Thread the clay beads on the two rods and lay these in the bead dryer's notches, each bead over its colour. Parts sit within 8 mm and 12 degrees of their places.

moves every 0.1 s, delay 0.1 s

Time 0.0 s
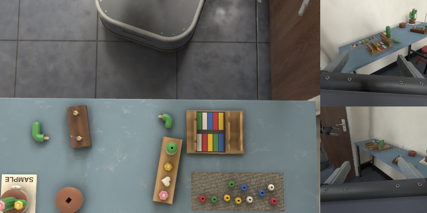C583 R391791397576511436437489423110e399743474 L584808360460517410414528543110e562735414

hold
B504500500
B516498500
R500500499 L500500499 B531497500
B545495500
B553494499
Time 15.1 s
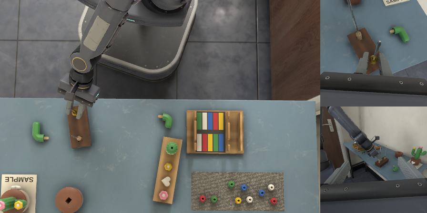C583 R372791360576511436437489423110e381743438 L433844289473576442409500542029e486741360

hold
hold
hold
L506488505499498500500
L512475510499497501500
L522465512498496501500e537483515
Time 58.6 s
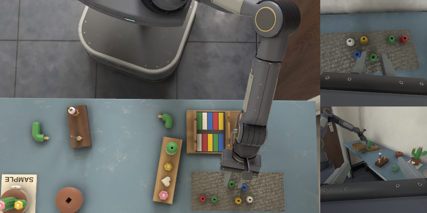C583 R373791360576511436437489423110e381743438 L554854235488578438402500518031e571770339

L499510497
L500506498
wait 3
L500500501500500500484
hold
hold
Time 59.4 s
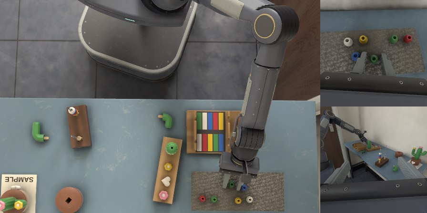C583 R373791360576511436437489423110e381743438 L554858233489577438402500518031e571773336

hold
L499499501500500500500
hold
L497494501500501500500
L494483501500502500496
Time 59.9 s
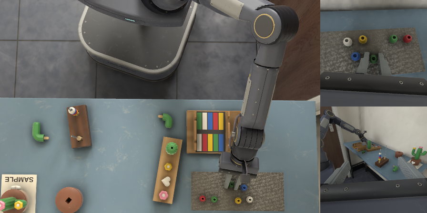C583 R373791360576511436437489423110e381743438 L553858233489577438402500518019e571773336

L485473502500503500500
L472468505500504500500
L461467507500505500500
L457470509500506500500
L454473510500506500500
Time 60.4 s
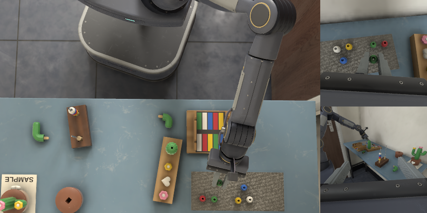C583 R373791360576511436437489423110e381743438 L540843235484578439403500525019e567765339

L455476512500505500500
L454478513500505500500
L453479515500506500500
L454481516500506500500
L454481517500506501500
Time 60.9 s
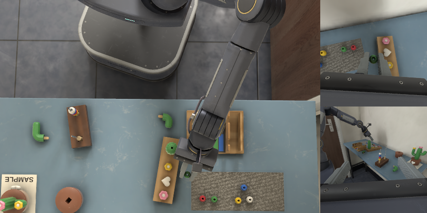C583 R373791360576511436437489423110e381743438 L515831242479578441406501535019e558756342

L453481518500505501500e482486505
L454483519500505500500
L453483520500506500500
L455484521500506500500
L455485522500506500500
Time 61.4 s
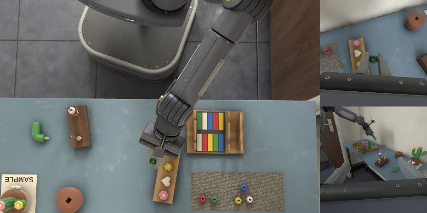C583 R373791360576511436437489423110e381743438 L490822252472577443410500544019e550749345

L455485523500505501500
L454486524500506501500
L455487525500506500500
L456488526500506500500
L456488526500505500500
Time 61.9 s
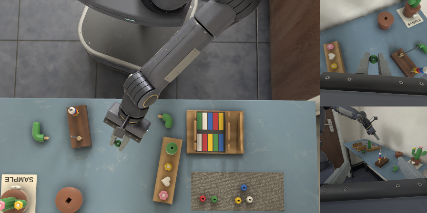C583 R373791360576511436437489423110e381743438 L466815265466577446415500553019e542745346

L456489527500505500500
L456491527500506500500
L456493528500506501500
L456495528500506501500
L460497525500505500500
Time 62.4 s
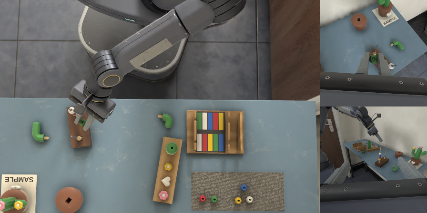C583 R373791360576511436437489423110e381743438 L442811280461577450421500561019e534744343

L468500519500504500500
L478501513
hold
hold
L502500500
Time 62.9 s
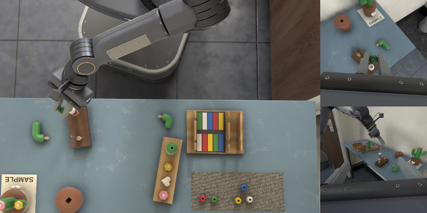C583 R372791360576511436437489423110e381743438 L430811287459577452424500565019e525745340

hold
L503500502
L506501506
L507504508
L506508506
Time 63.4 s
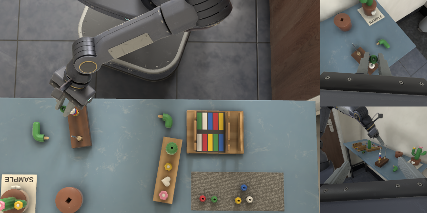C583 R373791360576511436437489423110e381743438 L431812288459577452424500565019e526744341

L504510504
L502510502
L501509501
L501507501
L501507500
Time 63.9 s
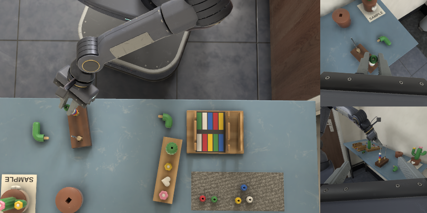C583 R372791360576511436437489423110e381743438 L432817289459577452424500565019e526744341

L501509500
L501513501
L501516501
L501517501
L501516501
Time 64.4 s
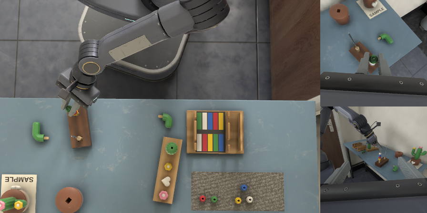C583 R373791360576511436437489423110e381743438 L432824289459577452424500565019e525745340

L501510501500501500512
L501504501
hold
hold
hold
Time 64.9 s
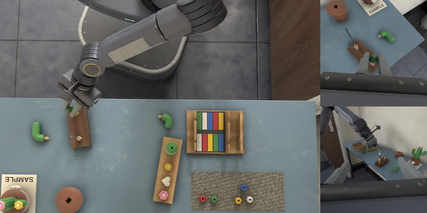C583 R373791360576511436437489423110e381743438 L432828289458577452424500565021e523746338

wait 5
L502500500
hold
hold
hold
L507487505
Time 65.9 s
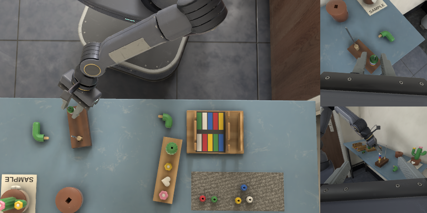C583 R373791360576511436437489423110e381743438 L433828289458577452424500565031e523746338

L515475508499500501500
L527467507498500502500
L537467501498500502500
L544474494498500502500
L548481487498500502500
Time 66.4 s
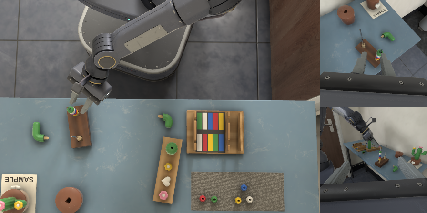C583 R373791360576511436437489423110e381743438 L443816291457575451424500566031e534741349

L550488482498500502500
L549494480498501501500
L551499478498501501500
L550501477498501502500
L545503479498500502500
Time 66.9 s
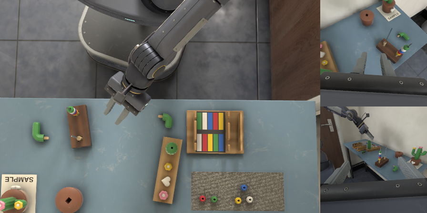C583 R373791360576511436437489423110e381743438 L468810281454572448425500566031e547739363

L542504481498500501500
L542506480498500501500
L545508479498501501500e534520492
L548510478497500502500e543528491
L549511478498500502500e546535491
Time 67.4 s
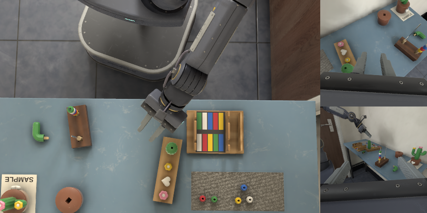C583 R373791360576511436437489423110e381743438 L491813270452569446426500567031e558744363

L549511478498500502500e546542492
L549512478498500502500e545548493
L549514479498500501500e543553493
L548515479498500501500e535552494
L548516479497500502500
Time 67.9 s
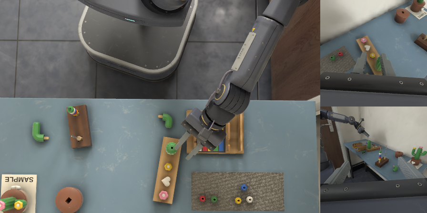C583 R373791360576511436437489423110e381743438 L517819257449565444426500567031e582767359

L547517480
L545516481498500502500
L544517482498500502500
L546520482498500502500
L545522482498500501500
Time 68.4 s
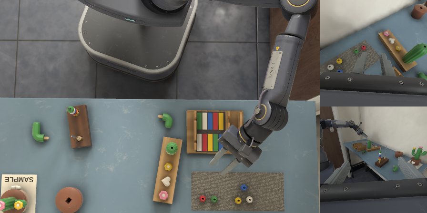C583 R373791360576511436437489423110e381743438 L542829246446561442426499567031e592790356

L542524482497500501500
L540528482497500501500
L532529484498500501500
L519527488499500501500
L508520493499500501500
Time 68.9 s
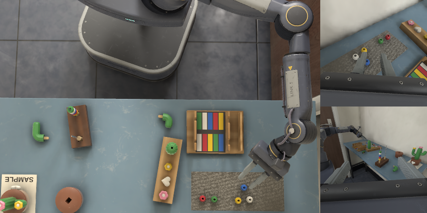C583 R373791360576511436437489423110e381743438 L563843236444558440427500568031e593809349

L502509497
hold
hold
hold
hold
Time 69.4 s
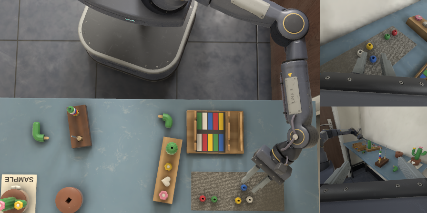C583 R373791360576511436437489423110e381743438 L565849234444557440427500568031e592814347

hold
L499498502
hold
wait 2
L496507497e498502496
L494515494e496507491
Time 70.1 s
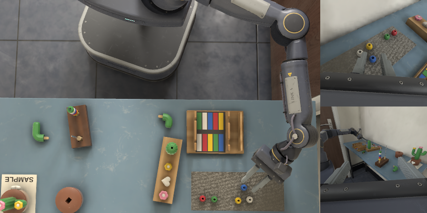C583 R373791360576511436437489423110e381743438 L565849234444557440427500568031e592814347

L494517493e496508492
Re501501500 L496515495
L496510497
L498504499
L500503501
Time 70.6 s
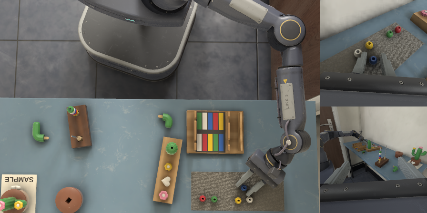C583 R373791360576511436437489423110e381743438 L562856231444557440427500568031e590816344

hold
L500499501500500500485
hold
hold
hold
hold
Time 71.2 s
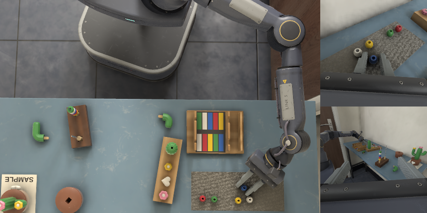C583 R373791360576511436437489423110e381743438 L562857231444557440427500568020e590817344

hold
L499497501
L497487502500501500495
L493475503500502500500
L482466506500503500500
L471462509500504500500
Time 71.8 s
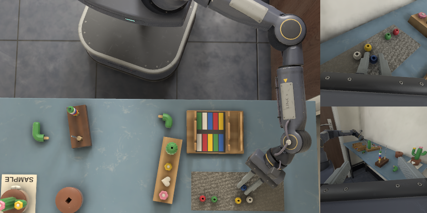C583 R373791360576511436437489423110e381743438 L561852231443557441428500569019e590814344

L463464512500505500500
L458467513500505500500
L455472514499505500500
L454475514499505500500
L453478515500504501500
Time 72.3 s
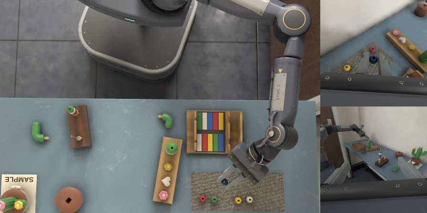C583 R373791360576511436437489423110e381743438 L542835237439557445433500575019e590802346

L453479515500504501500
L452481515500505500500
L452483515500505500500
L450484515500504500500
L451485515500504500500
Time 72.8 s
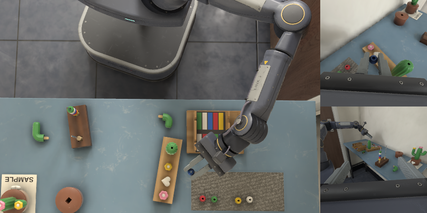C583 R373791360576511436437489423110e381743438 L516825245434557450440500580019e587792345

L451485515500505500500e486479491
L452486515500504500500
L451487516500504500500
L450488516500505500500
L451489515500505500500
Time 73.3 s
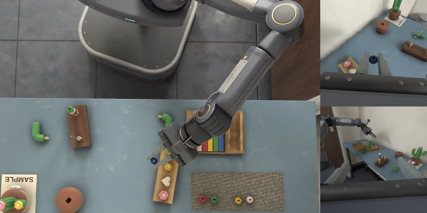C583 R373791360576511436437489423110e381743438 L490817253431557455446500584019e579781340

L450489516500504501500
L450490516500504500500
L450491515499504500500
L449491515499504500500
L452493515500504500500e470485487
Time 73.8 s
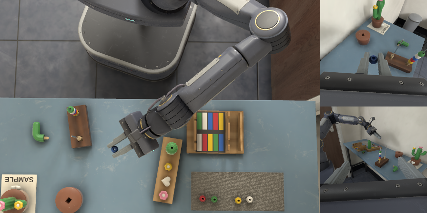C583 R373791360576511436437489423110e381743438 L463812261427557461453500588019e566773332

L452493516500504500500
L453494515500504500500
L460497513500504500500
L472499509
L485500505500501501500
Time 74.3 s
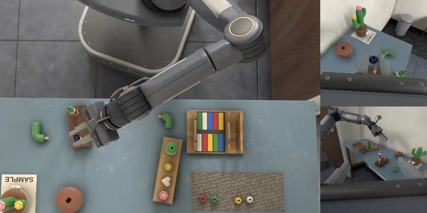C583 R373791360576511436437489423110e381743438 L438810269425557467459500591019e550767325

hold
L501500501
hold
L501499501
hold
L502499501
L502499500
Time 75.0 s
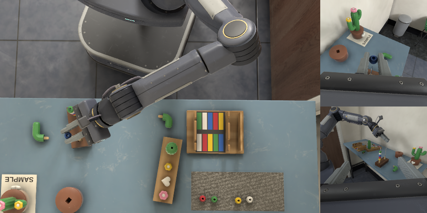C583 R373791360576511436437489423110e381743438 L434810270424557467460500592019e547767324

hold
hold
L501500501
hold
L502503501
L503509502
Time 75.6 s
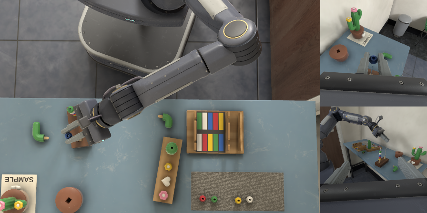C583 R373791360576511436437489423110e381743438 L434810270424557467460500592019e548767324

L502512503
L501511502
L501509502
L501507501
L501507501
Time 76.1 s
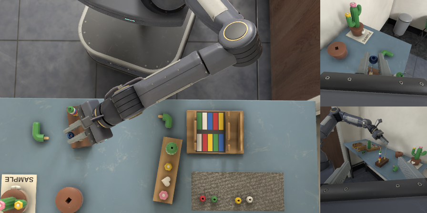C583 R373791360576511436437489423110e381743438 L435816270424556467460500592019e548768324

L500509501
L500514501
L500519501
L501525500
L501531501
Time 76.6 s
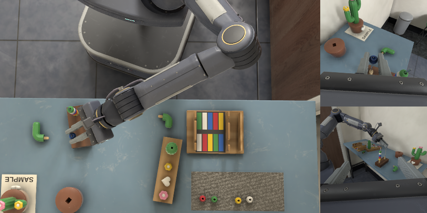C583 R373791360576511436437489423110e381743438 L434822270424557468460500592019e547770322

L501535501
L501534501
L501531501
L501524501
L501514501500500500512
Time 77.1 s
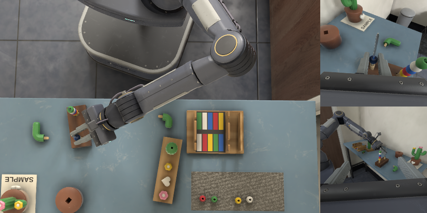C583 R373791360576511436437489423110e381743438 L435840270424556467460500592019e544774318

hold
L501500500
hold
hold
hold
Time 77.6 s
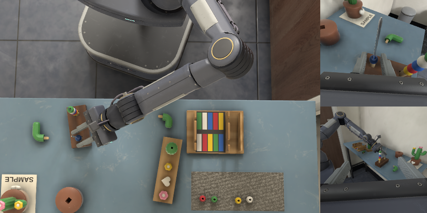C583 R373791360576511436437489423110e381743438 L435844270424556468460499592031e543775317

L507490502
L516480503500499499500
L528473500500497499500e526492517
L537470496500497499500e534497520
L543473492500497499500e538505520
